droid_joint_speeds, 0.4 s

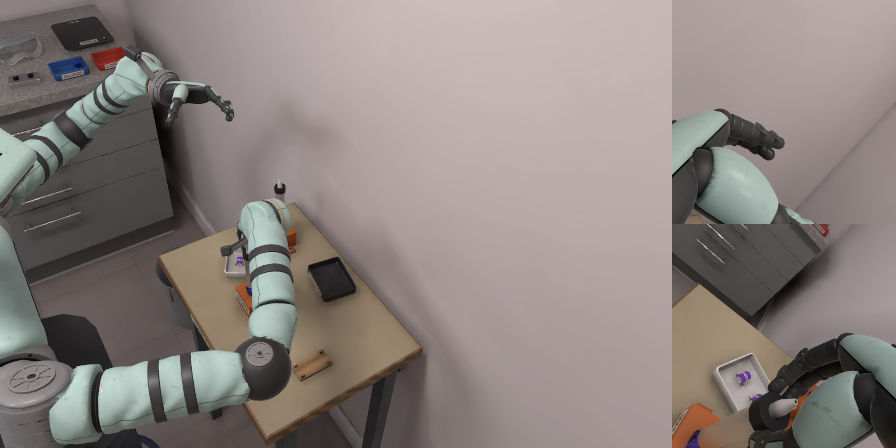R joints 90 44 -66 91 117 -69 5, 516 9 999, 0 0 -100, 20 98 0, 29, tips 12 19 105, 20 60 105, 6 60 105. L joints 70 59 -16 108 -83 51 -119, 470 74 1316, -31 -95 -4, -95 31 -3, 81, tips 13 10 103, 18 -89 104, 3 -89 105. Torso joints 224. Base. Camera 173 -765 1905, 42 58 -70, 84 -55 5

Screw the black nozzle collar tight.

[0.01, 0.02, -0.03, 0.05, -0.08, 0.04, 0.14, 0.91, 0.003, 0.019, -0.005, 0.000, -0.006, 0.000, -0.003, -0.006, -0.002, 0.00, 0.00, 0.00, 0.00, 0.00, 0.00, 0.00, 0.00, 0.000, 0.000, 0.000, 0.000, 0.000, 0.000, 0.000, 0.000, 0.000, 0.000, 0.000, 0.000, 0.000]
